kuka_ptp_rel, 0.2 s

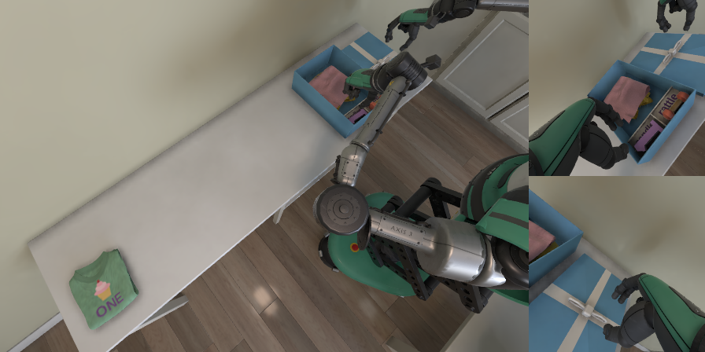R joints 116 64 -111 100 71 -54 44, 602 -299 111, 0 0 -100, 100 0 0, 44, tips 15 18 124, 24 76 125, 6 76 125, -10 40 66, -22 39 59. L joints 95 38 -75 112 65 -83 55, 504 34 156, -10 2 -99, -95 31 10, 29, tips 15 -25 124, 24 -69 126, 6 -69 125, -10 -40 66, -21 -39 60. Torso joints 198. Base. Camera 331 553 759, 26 -22 -94, -64 -77 1

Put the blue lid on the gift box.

R: PTP_REL {A1 -0.70, A2 -0.81, A3 -0.05, A4 0.31, A5 -1.11, A6 0.22, A7 1.65}
R: GRIP(43.9)
L: PTP_REL {A1 -2.06, A2 7.31, A3 1.75, A4 4.05, A5 0.34, A6 5.09, A7 -6.63}
L: GRIP(30.0)
